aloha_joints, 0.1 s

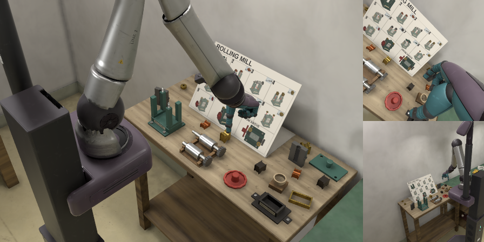R joints 12 25 -19 125 -87 -28 60, 452 -123 278, 0 0 -100, 99 14 -1, 51, tips 15 2 125, 15 92 126, 6 43 74, -10 40 66, -21 39 60. Torso joints 870. Base. Camera -314 -701 1085, 52 56 -65, 73 -68 0
[0.205, 0.432, -0.333, 2.188, -1.519, -0.487, 1.044, 0.53, 0.015, 0.002, 0.125, 0.015, 0.092, 0.126, 0.006, 0.043, 0.074, -0.010, 0.040, 0.066, -0.021, 0.039, 0.060, 0.870, 0.000, 0.000, 0.000]

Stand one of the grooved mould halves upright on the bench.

[0.137, 0.498, -0.256, 2.139, -1.529, -0.522, 0.973, 0.54, 0.015, 0.002, 0.124, 0.015, 0.090, 0.125, 0.006, 0.043, 0.075, -0.010, 0.041, 0.066, -0.020, 0.039, 0.060, 0.870, 0.000, 0.000, 0.000]
